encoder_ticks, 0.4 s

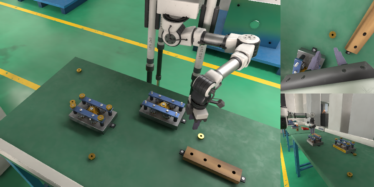R joints -82 98 85 112 81 91 33, 651 194 86, 0 -1 -100, 90 44 0, 44. Torso joints 625. Base. Camera 1276 162 887, -65 -22 -73, -31 95 -1
1112,3157,3020,3327,2970,3082,2428,44,625,0,0,2048

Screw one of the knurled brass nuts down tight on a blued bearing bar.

1104,3122,3072,3263,3025,3058,2383,44,625,0,0,2048
